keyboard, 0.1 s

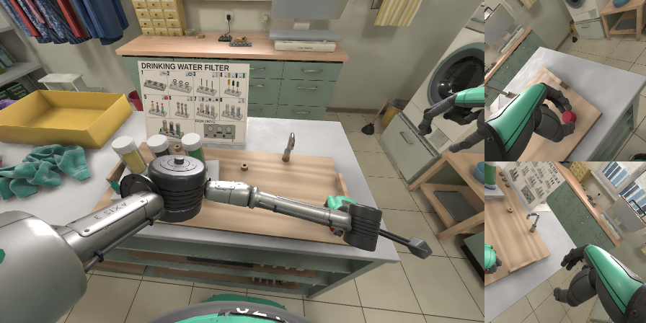R 428 261 308, -1 100 2, -39 -2 92, 44, tips 15 17 124, 24 76 125, 7 76 126, -10 40 66, -21 39 60. L 267 507 222, 1 100 0, -45 0 -89, 22, tips 15 -26 124, 24 -62 125, 6 -64 125, -10 -40 65, -21 -39 59. Base. Head 7 45. Camera 1392, 0 74 68, 100 1 0

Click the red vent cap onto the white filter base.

L> x16 thumb 0 3 1 middle 1 -2 1
